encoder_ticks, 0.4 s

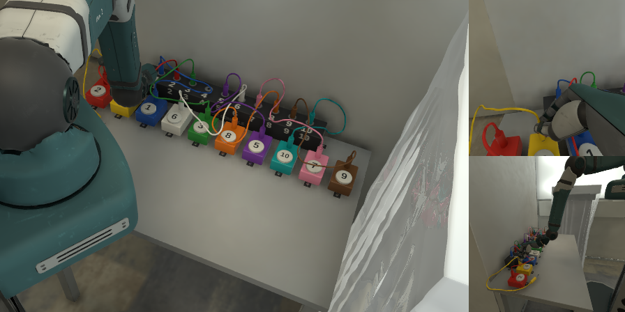R joints -51 91 78 -45 59, 435 517 804, -8 72 -69, 99 13 1, 0, tips 18 38 125, 18 54 126, 6 44 63. Torso joints 832. Base. Camera -12 -411 1653, 46 48 -75, 79 -60 9
1470,3078,2933,1534,2722,0,18,38,125,18,54,126,6,44,63,832,0,0,2048

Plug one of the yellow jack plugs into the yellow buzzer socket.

1470,3098,2908,1553,2720,0,16,55,119,19,39,120,6,44,63,831,0,0,2048
